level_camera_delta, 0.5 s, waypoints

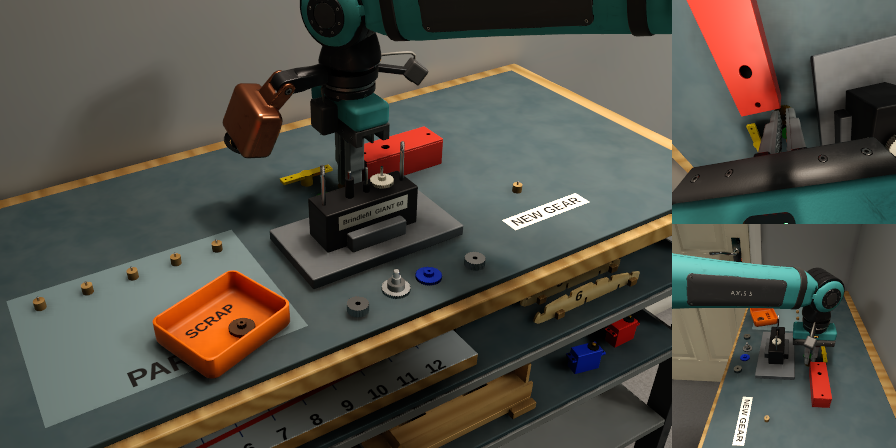R 7 488 824, 0 100 0, 49 0 -87, 8. Camera 520, -1 56 83, 100 2 0

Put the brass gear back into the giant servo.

R507411463500500500492
